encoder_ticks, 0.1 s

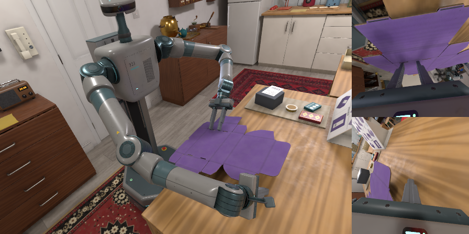R joints 65 22 -55 40 105 -67 -8, 837 -130 825, 21 74 -64, 23 -67 -70, 0. L joints 60 58 -87 120 88 -28 130, 504 108 821, 16 -80 -58, 96 0 27, 42. Torso joints 668. Base. Camera 897 -593 1488, -56 59 -58, 78 61 -13
2783,2296,1423,2500,3243,1288,1953,0,2730,2706,1053,3416,3051,1733,3532,42,668,0,0,2048

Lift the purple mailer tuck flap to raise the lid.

2774,2287,1406,2548,3233,1323,2001,0,2733,2701,1051,3408,3056,1724,3534,42,668,0,0,2048
